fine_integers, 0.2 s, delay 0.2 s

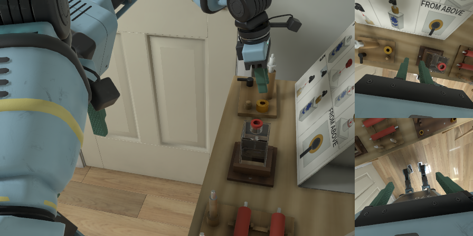R 296 -41 353, 0 0 -100, 0 -100 0, 110. L 459 447 180, 22 1 -98, 11 -99 1, 27. Base. Camera 573 -315 704, -32 70 -64, 93 37 -6
29578,-4111,35304,-31408,-6,-26,11000,45867,44652,18005,-31146,-1665,-3493,2713,0,0,0

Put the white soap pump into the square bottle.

29604,-4122,35283,-31418,-6,-19,11000,45355,54638,19360,-31100,-1724,-3191,2713,-8,1,-1
